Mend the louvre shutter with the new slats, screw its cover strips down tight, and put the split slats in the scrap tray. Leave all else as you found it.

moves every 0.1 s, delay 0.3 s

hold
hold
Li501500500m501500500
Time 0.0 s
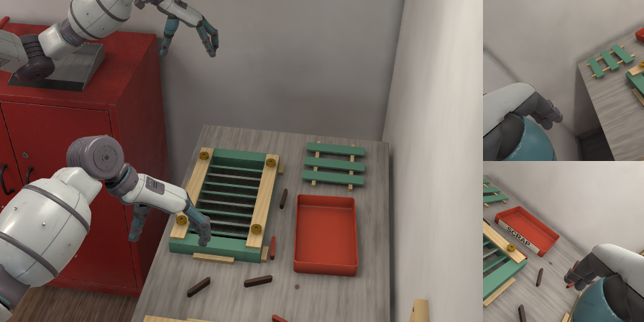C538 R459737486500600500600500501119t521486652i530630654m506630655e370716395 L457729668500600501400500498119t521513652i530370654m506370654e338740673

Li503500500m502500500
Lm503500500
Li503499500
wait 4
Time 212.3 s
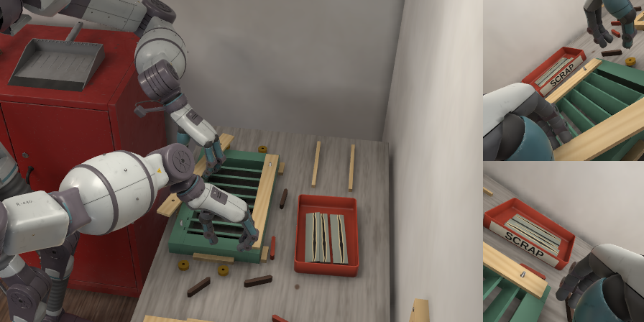C538 R487768507500600500599500483046t521526653i534591655m509591654e385682429 L467767576501600495405502532031t521467653i533416654m509416655e429732699

hold
R500499500
hold
hold
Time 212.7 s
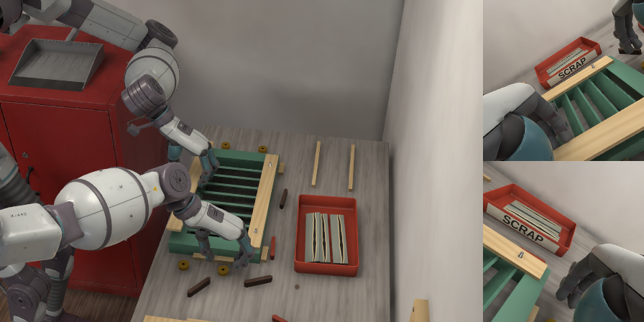C538 R487774505500600499599500483046t521526653i534592655m509591654e384685430 L465769571502600496401503517031t521467653i533416654m509416655e429738691

L501501500500499500500t502486496i499506499m500507497
L502502501
L502504501500499500500
L501504500
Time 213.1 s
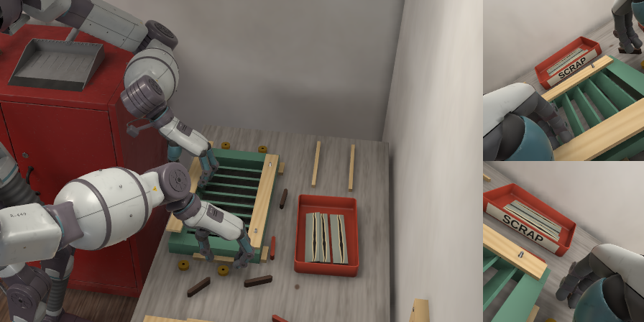C538 R486774505500600499599500483046t521526653i534592655m509591654e384685430 L465769571502600496401503517031t521467653i533416654m509416655e429738691

L500505500
L500505500
L500505500
L500505500
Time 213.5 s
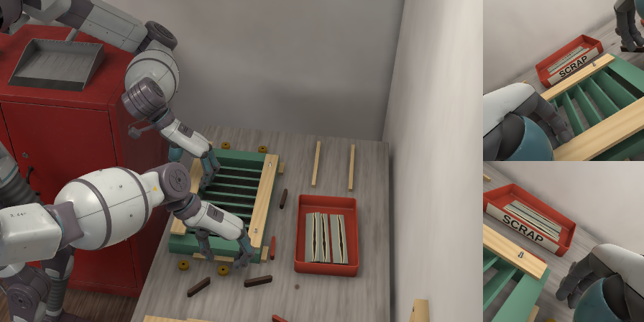C538 R486774505500600499599500483046t521526653i534592655m509591654e384685430 L465771572502600496401503516031t522467653i533416655m509416654e428739691

hold
hold
hold
L500501500501499500500
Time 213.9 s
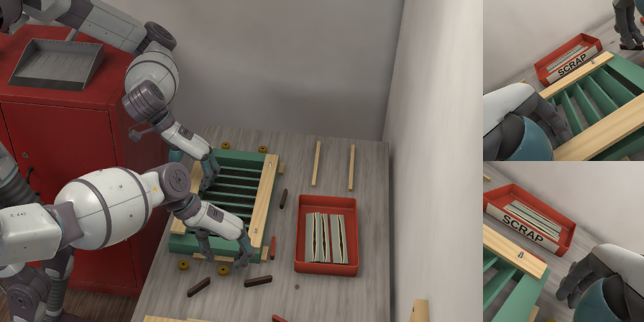C538 R486774505500600499599500483046t521526653i534592655m509591654e384685430 L466773572502600496401503516031t522467653i533416655m509416654e427739692

L500502499502499500500
L501502499502499500500t500487497
L501501499501499500500
hold
L501500500
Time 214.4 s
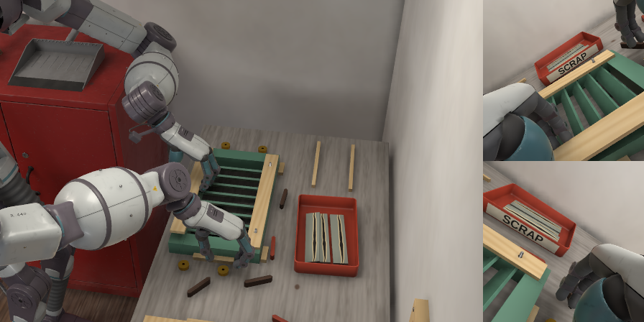C538 R486774505500600499599500483046t521526653i534592655m509591654e384685430 L466773571502600497401503515031t522467653i533416655m509416654e428740690

hold
L500500500
L499500500500501500500
hold
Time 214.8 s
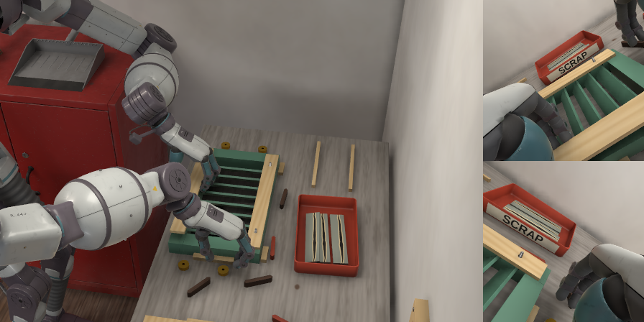C538 R486774505500600499599500483046t521526653i534592655m509591654e384685430 L466773571502600498401503514031t521467653i533416655m509416654e428740690

L499500501500501500500
L498500500501501500500
hold
L499500500500501500500
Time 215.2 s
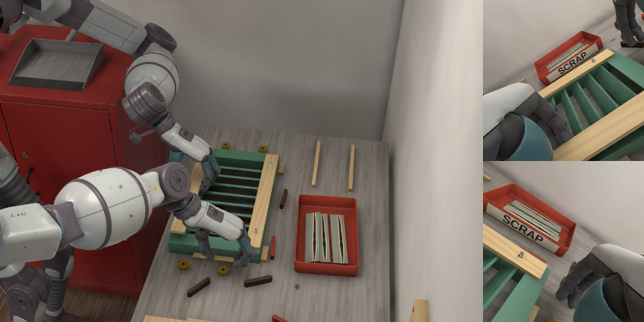C538 R486774505500600499599500483046t521526653i534592655m509591654e384685430 L466773571502600498401503515031t521467653i533416655m509416654e428740690

hold
L499500501500501500500
hold
L500500499500500500500
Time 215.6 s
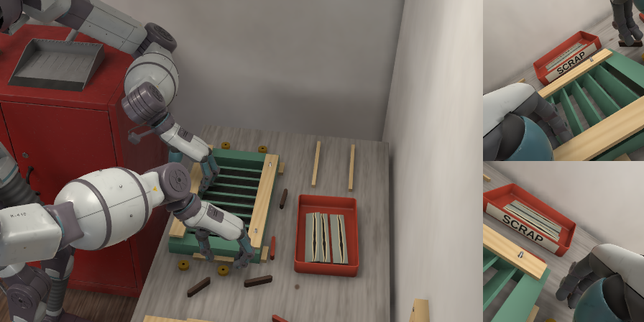C538 R486774505500600499599500483046t521526653i534592655m509591654e384685430 L465773572502600498401502516031t521467653i533416655m509416654e428740691

L501499500499499500500
L501498500498499500500
hold
L500499500
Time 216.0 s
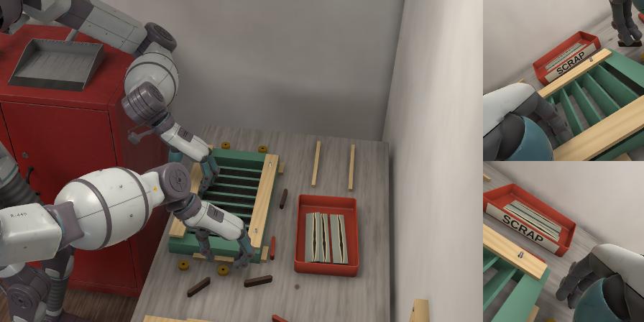C538 R486774505500600499599500483046t521526653i534592655m509591654e384685430 L465773571502600498401503516031t521467653i533416655m509416654e428740691

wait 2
L500503500
L500507500
L500508500
L500507500
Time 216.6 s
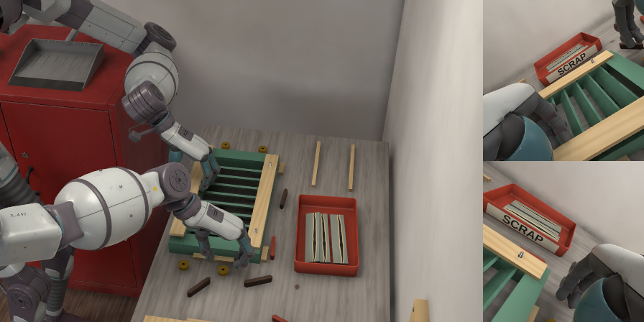C538 R486774505500600499599500483046t521526653i534592655m509591654e384685430 L465773571502600496401503516031t521467653i533416655m509416654e427740691

Le501499501
hold
hold
hold
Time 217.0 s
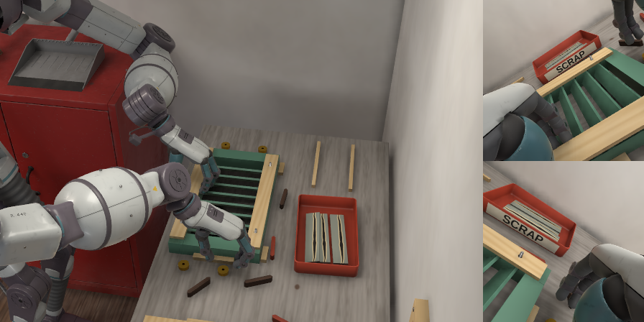C538 R486774505500600499599500483046t521526653i534592655m509591654e384685430 L465776572502600497401503516031t521467653i533416655m509416654e426740692

Lt501490498i500505499m500505499
L500499500t500497500i500502500m500502500
Lt500501500i500499500m500499500
L500499500
L500498500i500499500
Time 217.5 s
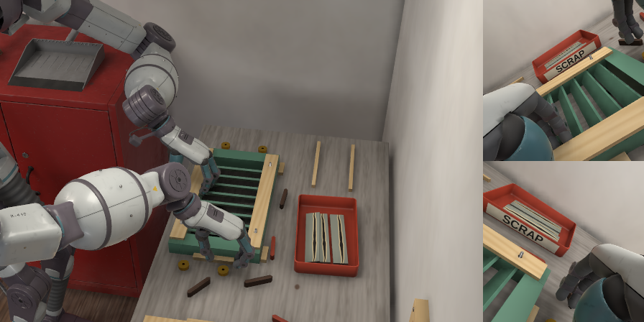C538 R486774505500600499599500483046t521526653i534592655m509591654e384685430 L465776572502600496401503516032t521468653i533416655m509416655e427740692

L500496500t500501500i500499500m500499500
L501487501t500503500i500497500m500497500
L503479503t500506500i500495500m500494500
L511475511
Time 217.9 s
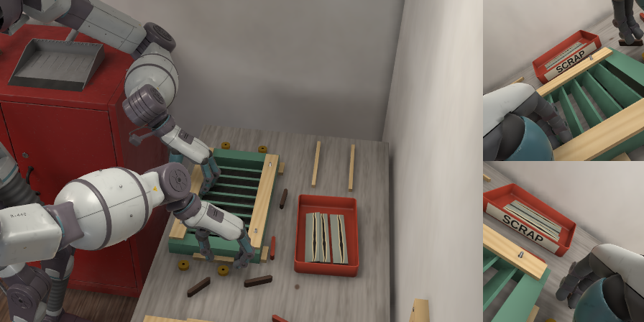C538 R486774505500600499599500483046t521526653i534592655m509591654e384685430 L465775572502600496401503516035t521470653i533414655m509414655e427740692

L520478522m500497500e506479519
L532486535501500501500e501472532
L540495544e495470539
L544500548e490470540
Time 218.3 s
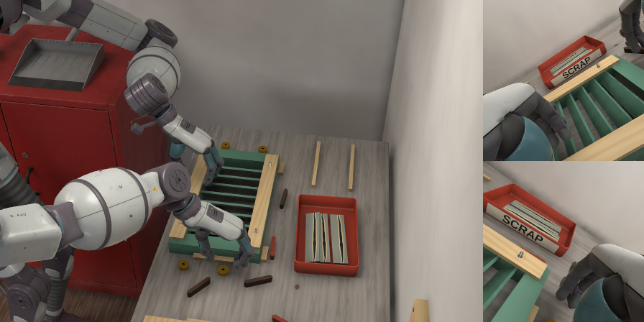C538 R486774505500600499599500483046t521526653i534592655m509591654e384685430 L469766576502600497401503516046t521475653i533410655m509409655e429735695

L544501549501500500500e489471538
L545499549e489472533
L545500549501500500500e489473529
L544500549501500500500e490475526
